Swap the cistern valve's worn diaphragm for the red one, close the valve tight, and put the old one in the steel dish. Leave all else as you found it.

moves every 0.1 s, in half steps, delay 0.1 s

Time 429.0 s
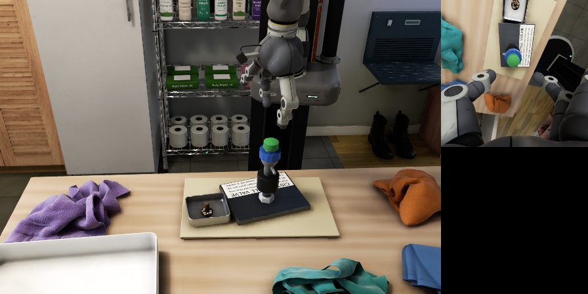C533 R533613463499600504471496596069t500452675i530625657m500545678r470622659e556525555

hold
hold
hold
hold
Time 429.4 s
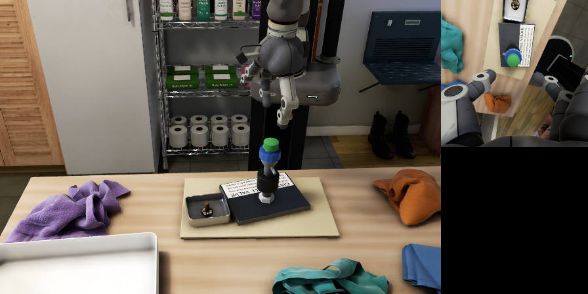C533 R533613463499600504471496596069t500452675i530625657m500545678r470622659e556525555

hold
hold
hold
hold
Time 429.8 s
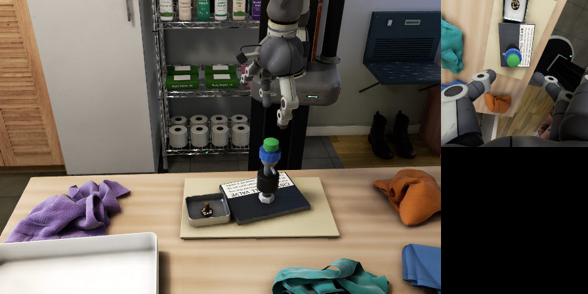C533 R533613463499600504471496596069t500452675i530625657m500545678r470622659e556525555

done
